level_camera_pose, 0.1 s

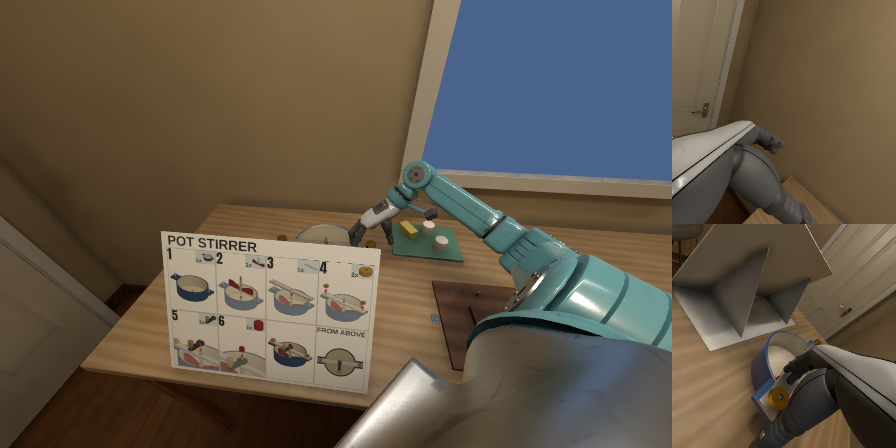R 101 465 467, 0 100 0, -99 0 -15, 92, tips 15 -10 124, 21 104 125, 5 91 126. L -431 31 179, 56 45 70, 77 3 -64, 96, tips 15 12 123, 21 -106 124, 4 -106 125. Base. Head -40 40. Camera 554, 0 64 77, 100 0 0
R525616367500600500401500485092t500500500i500500500m500500500 L392508295556545570577503436096t500500500i500500500m500500500 B500500500 E500500

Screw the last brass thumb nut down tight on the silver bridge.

R525616367500600500401500485096t500498500i503502500m501516499
